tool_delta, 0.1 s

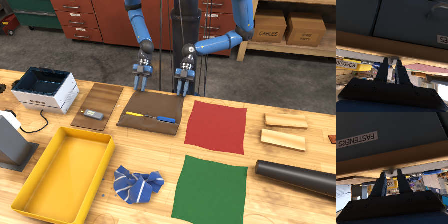R -187 900 881, -20 60 -78, 97 1 -25, 30. L 33 900 835, -21 60 -78, 97 0 -25, 22. Camera 1799, -3 78 62, 100 4 0

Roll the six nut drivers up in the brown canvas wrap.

R502502501500501500490 L502499501499501500495
